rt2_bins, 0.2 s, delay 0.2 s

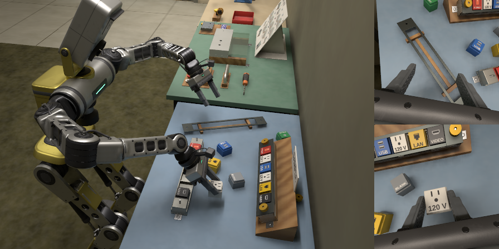R 597 -203 897, 64 7 -77, 12 -99 0, 44. L 492 251 946, 60 -23 -76, -35 -93 0, 79. Base. Camera 705 -1039 1747, -19 79 -58, 97 25 1

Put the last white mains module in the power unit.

0 96 148 128 128 129 125 186 128 128 128 128 128 128 72 128 128 128
